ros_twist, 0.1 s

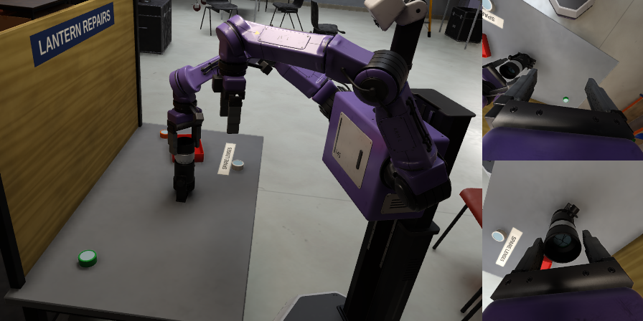R 576 -198 175, 0 0 -100, 86 51 0, 74. L 484 -1 352, 0 0 -100, 0 100 0, 94. Base. Camera 687 947 782, -22 -84 -49, -98 20 8

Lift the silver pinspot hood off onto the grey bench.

right_twist: {linear: {x: 0.001, y: 0.001, z: 0.005}, angular: {x: 0.00, y: 0.00, z: -1.46}}
right_gripper: {position: 0.074}
left_twist: {linear: {x: 0.000, y: 0.000, z: 0.000}, angular: {x: 0.00, y: 0.00, z: 0.00}}
left_gripper: {position: 0.094}
cmd_vel: {linear: {x: 0.000, y: 0.000}, angular: {z: 0.00}}
